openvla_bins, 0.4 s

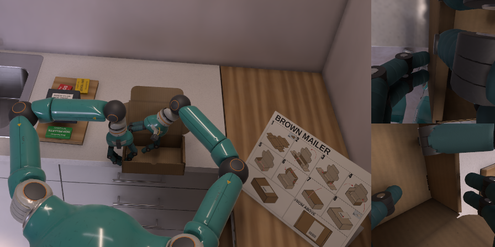R -178 71 1741, -68 56 46, -73 -55 -41, 70, tips 0 -44 146, 12 43 147, -12 43 147. L -219 129 1723, 3 72 70, 100 -3 -1, 6, tips 0 12 145, 12 -11 145, -12 -11 145. Base. Camera 2246, 9 -72 -69

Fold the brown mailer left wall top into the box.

128 129 128 128 128 128 141 128 128 128 128 128 128 128 128 128 127 129 128 128 128 128 0 128 127 128 128 128 128 128 128 128 128 128 128
